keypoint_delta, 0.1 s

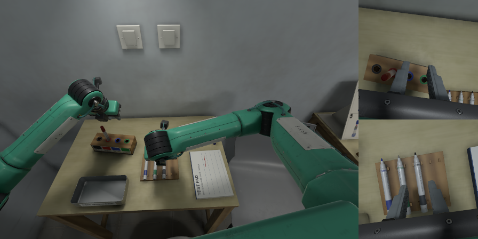R -66 574 341, -3 93 38, 100 1 6, 33. L -277 481 476, 2 90 43, 100 0 -3, 30. Base. Head -11 46. Camera 1417, 0 72 69, 100 0 0

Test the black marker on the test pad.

R498541519502501500502501499 L500500500 B500500500
